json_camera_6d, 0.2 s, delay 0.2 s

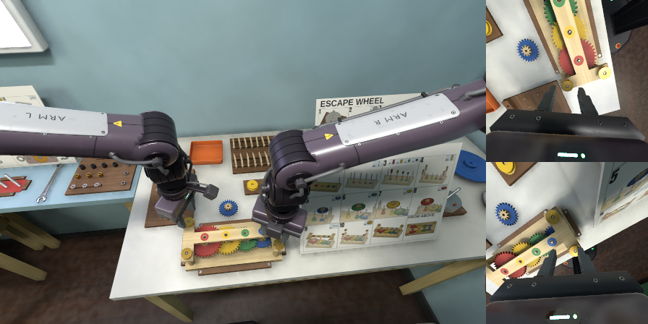R 79 182 564, 0 66 76, 93 28 -24, 41. L -150 141 592, 0 66 75, -34 71 -62, 42. Base. Head -6 49. Camera 667, 0 -66 -75
{"right": {"position": [0.079, 0.182, 0.564], "rotation": [0.366, -0.702, 0.611, 0.931, 0.277, -0.239], "gripper": 0.041}, "left": {"position": [-0.150, 0.141, 0.592], "rotation": [0.940, 0.258, -0.225, -0.342, 0.707, -0.620], "gripper": 0.042}, "base": [0.000, 0.000, 0.000], "head": [-0.101, 0.850]}

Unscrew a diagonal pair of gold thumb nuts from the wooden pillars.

{"right": {"position": [0.092, 0.193, 0.555], "rotation": [0.406, -0.689, 0.600, 0.914, 0.307, -0.265], "gripper": 0.041}, "left": {"position": [-0.149, 0.145, 0.596], "rotation": [0.940, 0.258, -0.225, -0.342, 0.707, -0.618], "gripper": 0.042}, "base": [0.000, 0.000, 0.000], "head": [-0.102, 0.850]}
